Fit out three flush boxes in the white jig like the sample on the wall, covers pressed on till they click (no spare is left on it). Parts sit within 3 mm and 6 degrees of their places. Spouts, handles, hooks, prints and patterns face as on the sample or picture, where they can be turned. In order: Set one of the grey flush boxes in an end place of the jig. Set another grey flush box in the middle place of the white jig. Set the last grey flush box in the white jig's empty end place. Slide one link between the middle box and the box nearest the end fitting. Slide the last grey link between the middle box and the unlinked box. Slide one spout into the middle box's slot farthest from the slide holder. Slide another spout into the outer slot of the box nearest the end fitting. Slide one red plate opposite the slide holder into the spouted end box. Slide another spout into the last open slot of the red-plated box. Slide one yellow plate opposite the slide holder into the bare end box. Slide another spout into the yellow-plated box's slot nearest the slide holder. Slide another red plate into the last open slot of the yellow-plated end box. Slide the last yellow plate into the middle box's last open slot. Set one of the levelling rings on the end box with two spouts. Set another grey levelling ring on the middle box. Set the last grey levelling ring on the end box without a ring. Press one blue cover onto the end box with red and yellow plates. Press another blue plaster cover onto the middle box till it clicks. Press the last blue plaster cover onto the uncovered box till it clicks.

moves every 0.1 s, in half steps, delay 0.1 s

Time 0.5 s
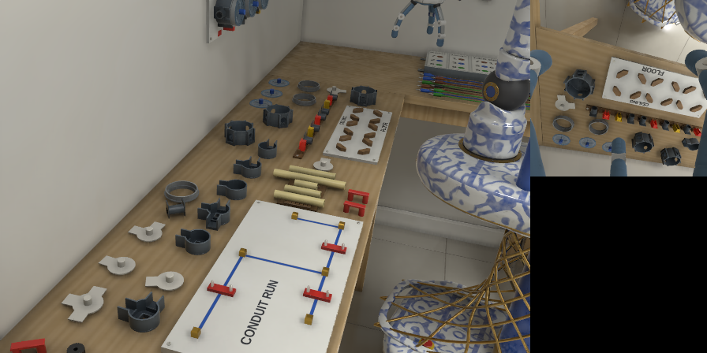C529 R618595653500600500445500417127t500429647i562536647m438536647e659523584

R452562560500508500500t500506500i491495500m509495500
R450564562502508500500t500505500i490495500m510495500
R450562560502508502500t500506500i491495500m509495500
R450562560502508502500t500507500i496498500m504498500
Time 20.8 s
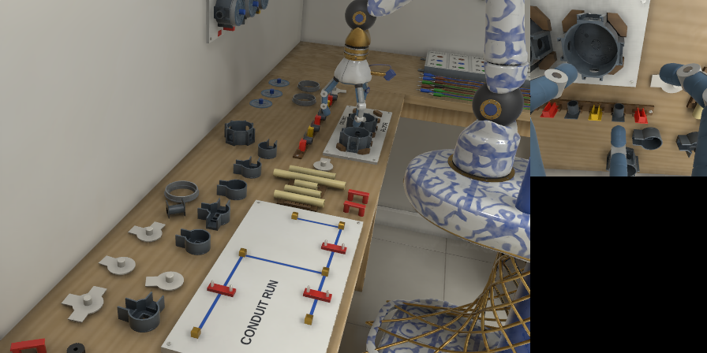C529 R558629574500600501433500425088t500448646i545526646m455526647e628525560

B499554525
B499554525
B499552525
B499550523
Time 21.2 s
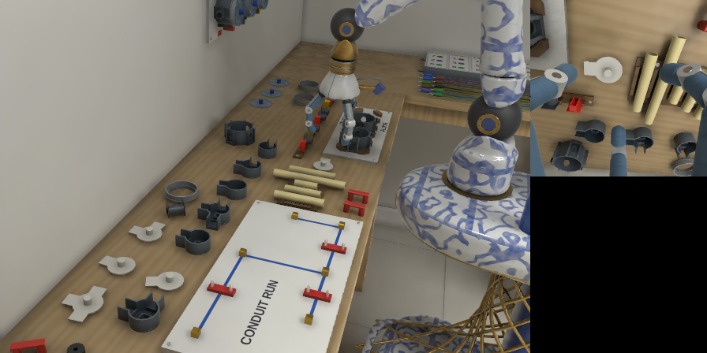C529 R548629549499600501438501421088t500448646i545526646m455526647e617525537

B499546521
B499543519
B499537517
B499531515
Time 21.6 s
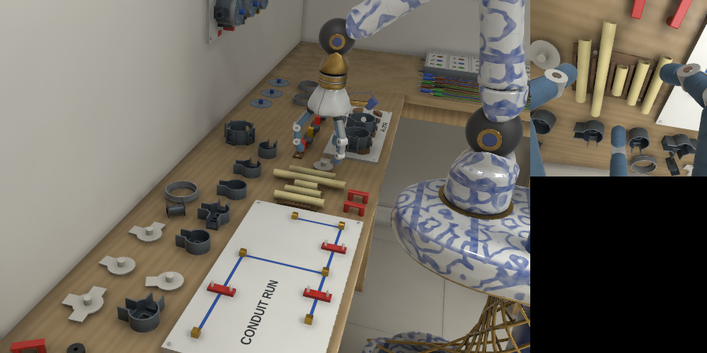C529 R540629525499600501443501418088t500448646i545526646m455526647e611525518

B500524512
B500517508
B500511505
hold
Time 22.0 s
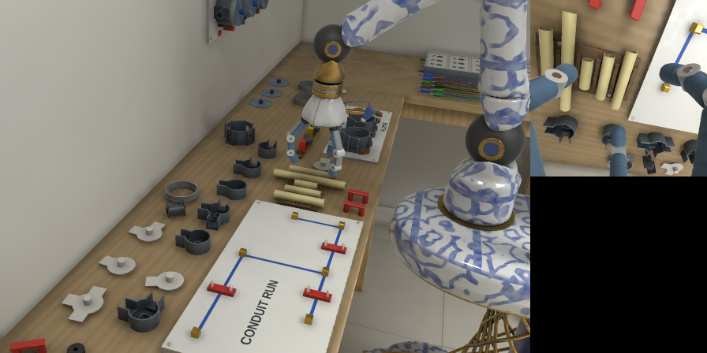C529 R538629517499600501445501416088t500448646i545526646m455526647e608525510

hold
hold
hold
hold
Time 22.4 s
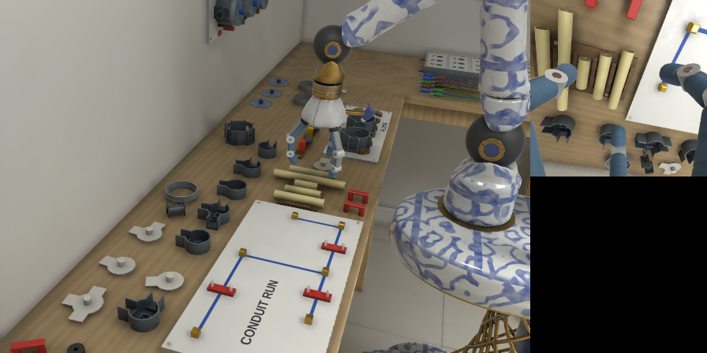C529 R538629516499600501445500416088t500448646i545526646m455526647e608525510

hold
R484500530500506500500t500499500i501501500m499501500
R467500565500512500500t500496500i504502500m497502500
R451502593500518500500
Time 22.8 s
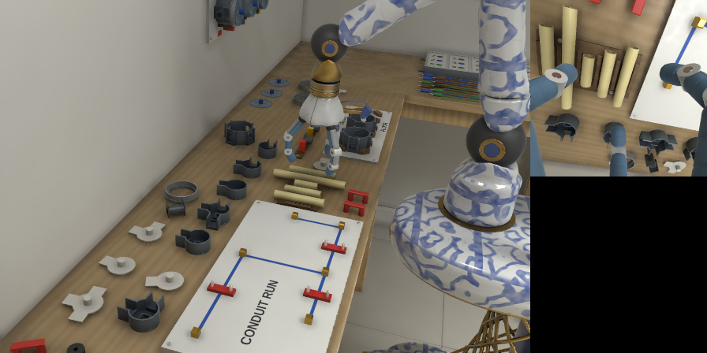C529 R534629523499600501442500419090t500447646i546527646m454527647e605526512

R442502609500522502500
R438502618500524502500
R438502618502524502500
R438504618503524503500
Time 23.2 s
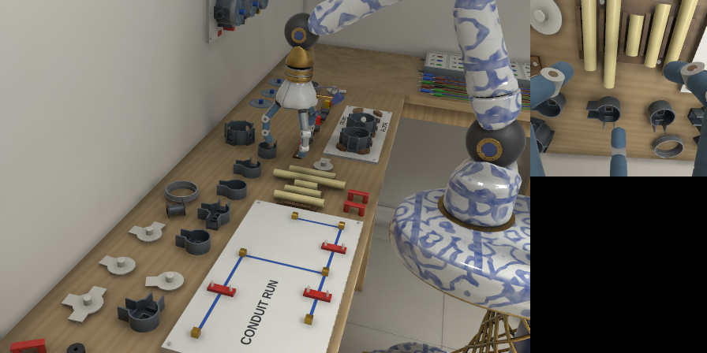C529 R520629549499600501428500431095t500444646i549528646m452528647e592532524

R438504618503524503500
R440502618501524504500
R438502618501524504500
R438502618502524502500
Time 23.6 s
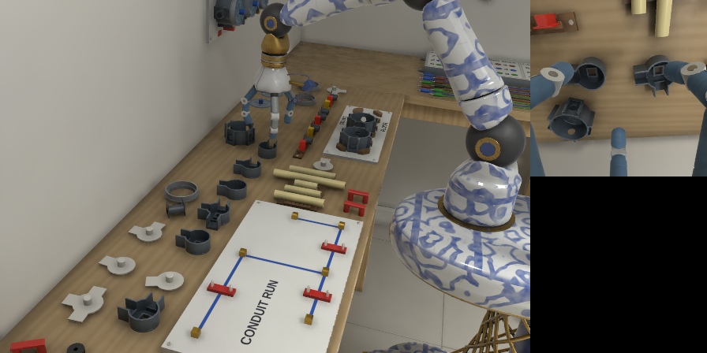C529 R507630573498600501417499444095t500444646i549528646m452528647e579543536

R436504619502524502500
R439516612503522503500
R446530598503520503500
R463546565503514503500
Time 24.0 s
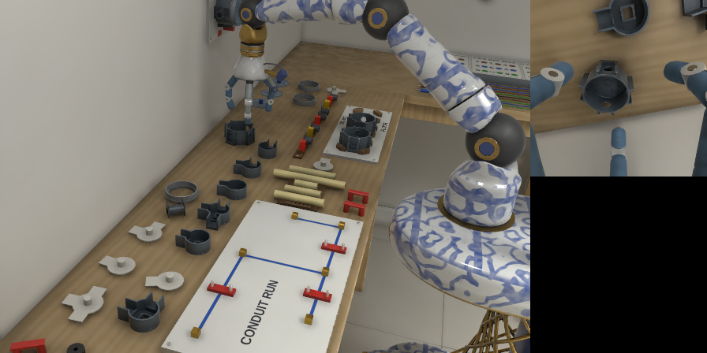C529 R496633593498600501410499456095t500444646i549528646m452528647e565565549

R479554535500508502500
R493534514
R497512505
R498500500502500502500
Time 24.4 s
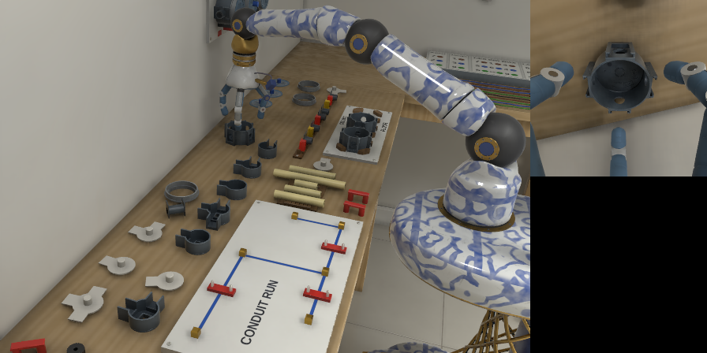C529 R493640598497600502408498460095t500444646i549528646m452528647e562574552

R500500498
hold
hold
R498516500t500504500i497499500m502499500
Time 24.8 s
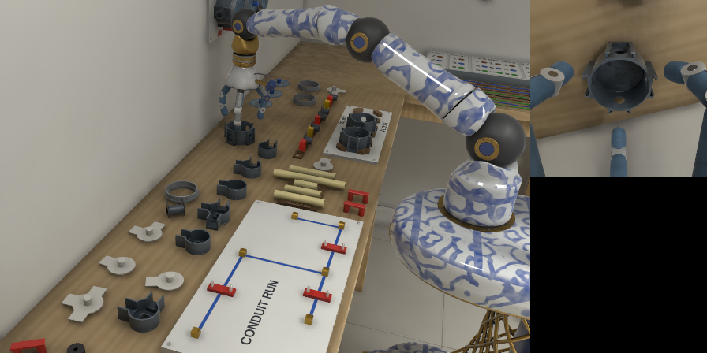C529 R493640598497600502408498460095t500444646i549528646m452528647e562573551

R496534501t500506500i495497500m504498500
R498542500
R500536500t500505500i495497500m504497500
R502522500t500505500i495497500m504497500
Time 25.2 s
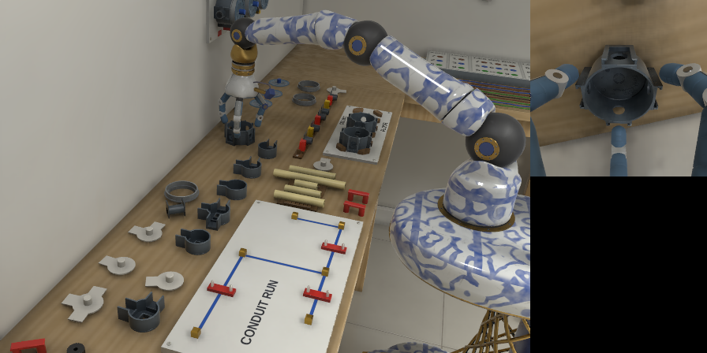C529 R493648598497600502408498460085t500450646i544525646m455526647e562575552

R500508500t500505500m504497500
Rt500505500i496498500m504498500
Rt500505500i496498500m505498500
Rt500504500i496498500m505498500
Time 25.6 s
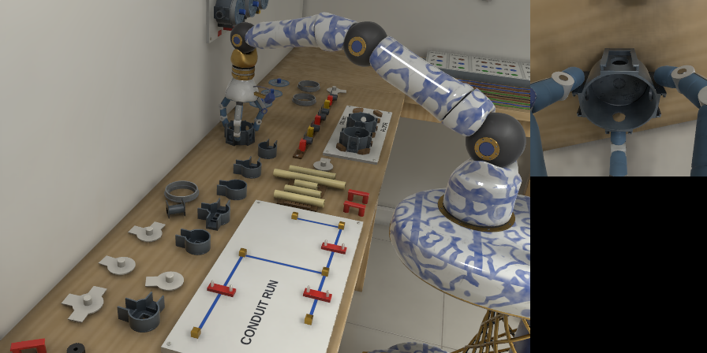C529 R493649598497600502408498460074t500456646i539523646m460523647e562575552

Rt500504500i496498500m504498500
Rt500504500i496498500m500499500
Rt500499500i496498500
Rt500502500m504497500
Rt500509498i489493497m514492497
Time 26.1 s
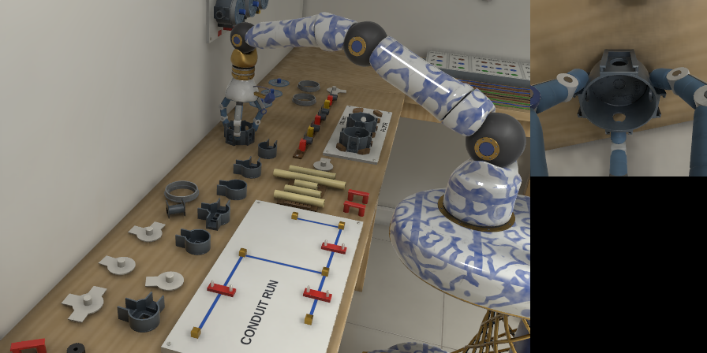C529 R493649598497600502408498460068t500459646i536520647m462521647e562575552

Rt500516496i481489494m521488494
Rt500517496i479488493m523487493
R500494500
R500466500m521488494
R502436502
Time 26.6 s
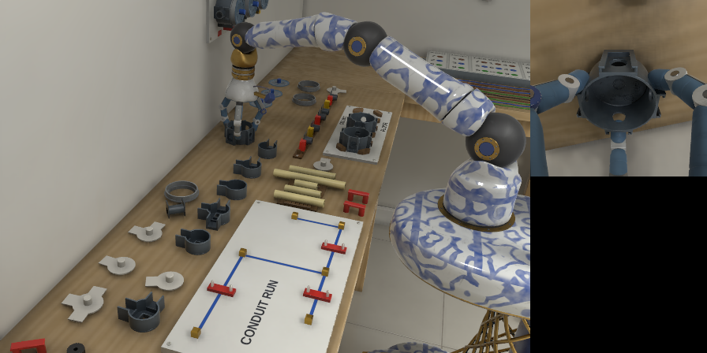C529 R492646598497600502408498460065t500461646i535519646m463521646e562574552

R507418503
R518418508
R553438525500496500500
R589464542500492500500
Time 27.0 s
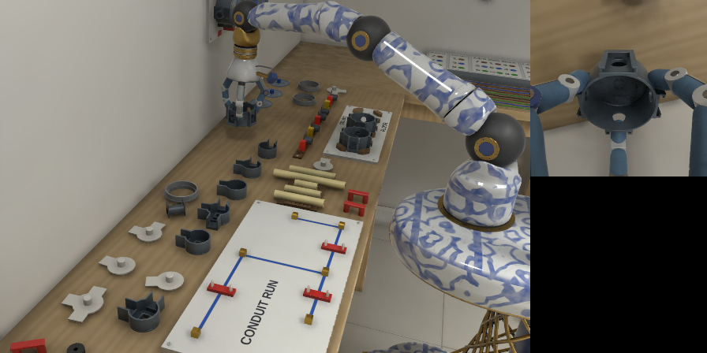C529 R495632599497600502409498459065t500461646i535519646m463521646e566568552

R614484551500488500500
R620494553500488498500
R623500555500488498500
R623500555500488500500
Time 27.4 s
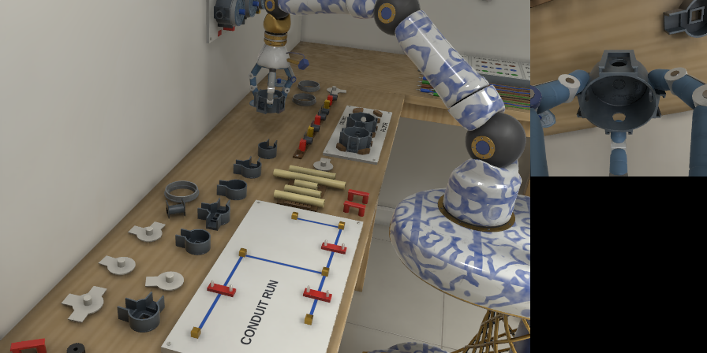C529 R521629612496600502413498451065t500461646i535519646m463521646e582554555

R623500557500488500500i479490494
R621498557500488498500
R623500557500488498500
R620500553500490500500
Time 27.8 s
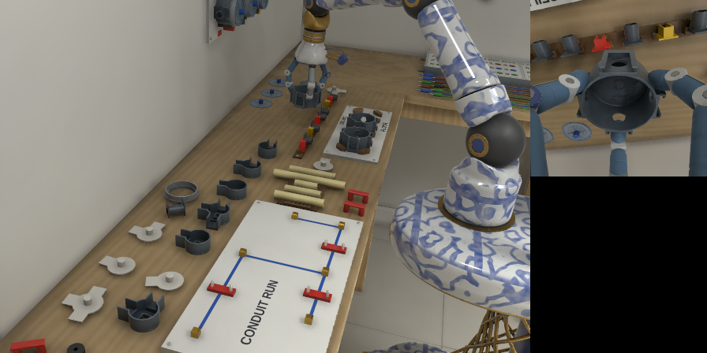C529 R547629624496600502418498443065t500461646i534520646m463521646e595549558

R621498555502490500500
R623500557502488498500
R621502555500488498500
R616508552500490500500
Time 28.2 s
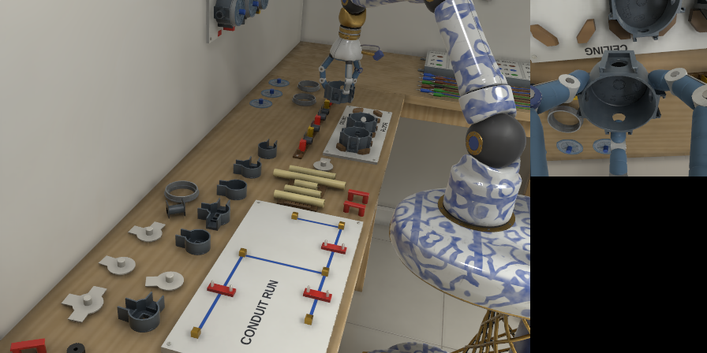C529 R572629637496600502423498437065t500461646i534520646m463521646e607548563

R596528544500492500500
R570548532502494500500
R536562517
R511560506
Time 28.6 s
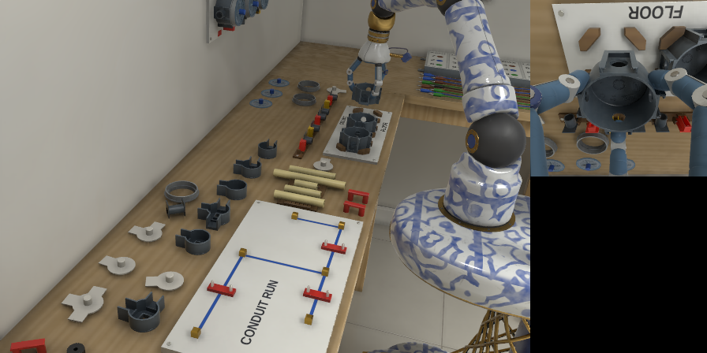C529 R588638644495600502426498433065t500461646i534520646m463521646e613552568

R500538500500500498500
R498512498
hold
hold
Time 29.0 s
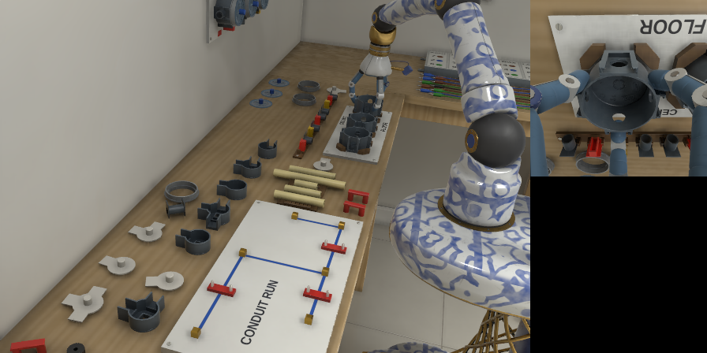C529 R588643644496600502426499433065t500461646i534520646m463521646e613554569

R500508500
R498518500502498500500
R498522500
R498518500
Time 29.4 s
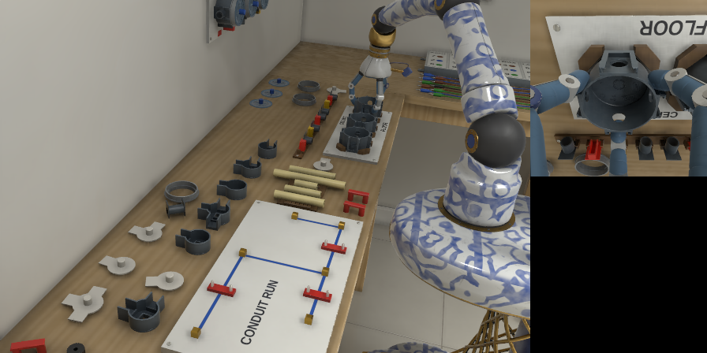C529 R588646644496600503426499433065t500461646i534520646m463521646e612554570

hold
R500502500
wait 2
R500500500t500508498i490495498m511494498
Rt500501500i500500501m501500500
Rt500499500i501500500m499500500
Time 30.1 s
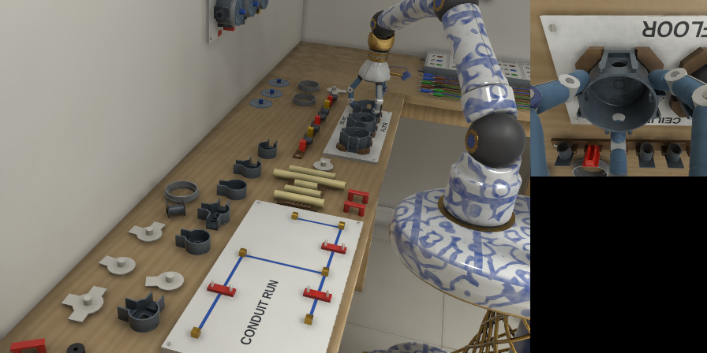C529 R588647644496600503426499433069t500459646i536521647m461522646e612555570

R500500500t500498500i501501500m499501500
Rt500498500i501501500m499501500
Rt500498500i502501500m498501500
Rt500491500i508505500m493504500
R500496500t500490500i509505500m492505500
R500482500t500492500i507504500m495503500
R500468500m499501500
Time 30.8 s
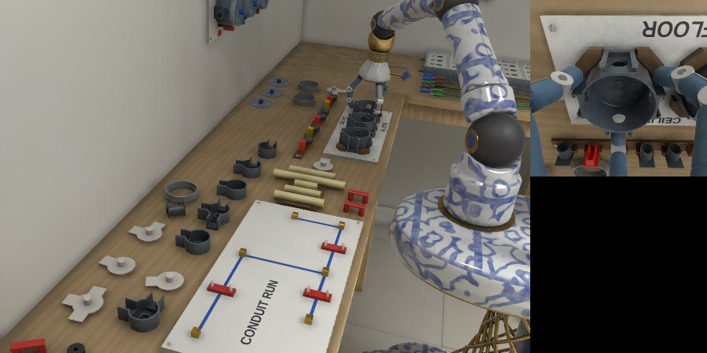C529 R588646644496600503426499433087t500449646i544526647m454526647e612554570

R500460500
R500460500
R500474500
R500490500
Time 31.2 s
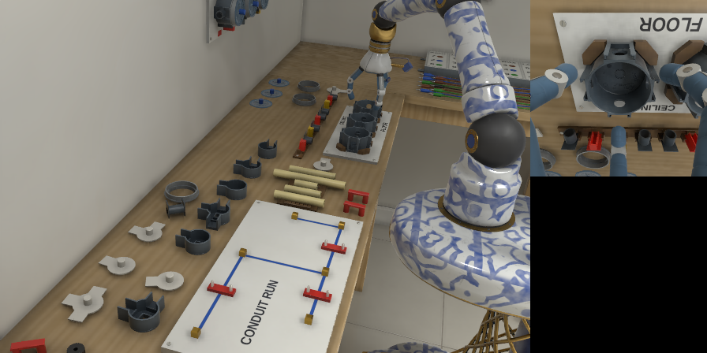C529 R588638644496600503426499433088t500448646i545526646m454526647e613552568

hold
hold
R481484478500490500500t500503500i498498500m502499500
R459470454500480500500t500509500i493496500m507496500
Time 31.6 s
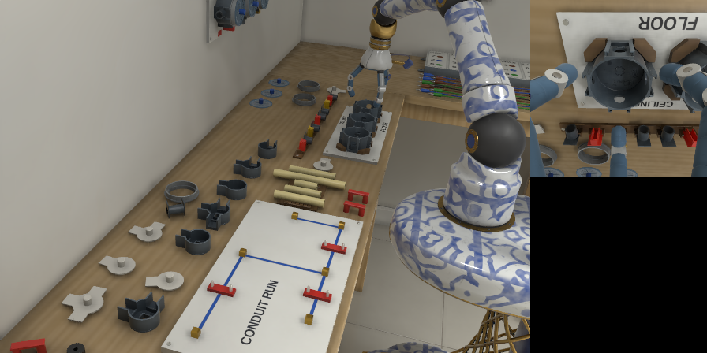C529 R586637643496600503428499431088t500448646i545526646m454526647e612551567

R437472426500468500500t500512500i490494500m510494500
R421488411500460498500t500511500i490495500m510494500
R413496402500456498500t500503500i496498500m504498500
R412498399500456498500t500508499i489494498m511494498
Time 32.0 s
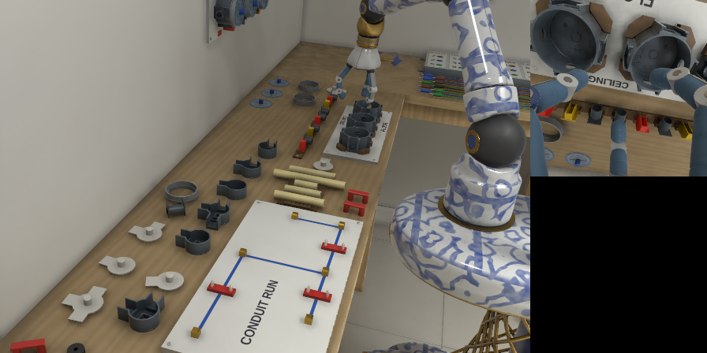C529 R571634625497600503449501414065t500460646i535520647m464521647e609542556

R412500397500454498500t500501500i499499500m501500500
R412500399500454498500t500507499i492495498m509495498
R410500399500456498500t500498501i503501501m498501501
R410498399498456498500
